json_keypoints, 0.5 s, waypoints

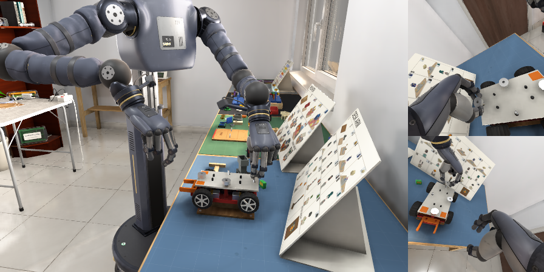R 471 -331 942, 0 0 -100, 97 26 0, 36, tips 15 21 124, 24 72 125, 6 72 125, -10 40 66, -21 40 59. L 600 -105 871, -1 -2 -100, -77 63 0, 17, tips 14 -28 125, 24 -59 126, 6 -61 125, -10 -43 56, -22 -42 51. Base. Camera 996 -687 1216, -68 66 -33, 70 72 0
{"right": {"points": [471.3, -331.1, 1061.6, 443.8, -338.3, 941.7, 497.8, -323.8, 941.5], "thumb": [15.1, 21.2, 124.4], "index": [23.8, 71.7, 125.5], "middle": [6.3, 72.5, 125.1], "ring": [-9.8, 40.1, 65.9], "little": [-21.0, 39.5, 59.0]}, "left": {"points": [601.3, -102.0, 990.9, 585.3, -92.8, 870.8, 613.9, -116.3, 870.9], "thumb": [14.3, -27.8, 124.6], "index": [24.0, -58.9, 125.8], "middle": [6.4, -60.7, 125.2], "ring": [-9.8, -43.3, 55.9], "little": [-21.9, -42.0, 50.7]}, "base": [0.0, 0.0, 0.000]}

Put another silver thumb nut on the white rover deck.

{"right": {"points": [471.4, -331.1, 1061.7, 444.1, -338.3, 941.8, 497.8, -323.8, 941.6], "thumb": [15.7, 21.3, 124.4], "index": [24.0, 72.5, 125.4], "ring": [-9.9, 40.0, 65.5], "little": [-21.5, 39.5, 58.3]}, "left": {"points": [599.2, -102.1, 977.5, 589.8, -98.9, 857.4, 606.8, -112.8, 857.7], "thumb": [16.1, -39.4, 121.6], "index": [22.5, -51.9, 123.6], "middle": [6.3, -55.8, 123.2], "ring": [-10.0, -43.1, 55.8], "little": [-21.3, -41.6, 51.0]}}
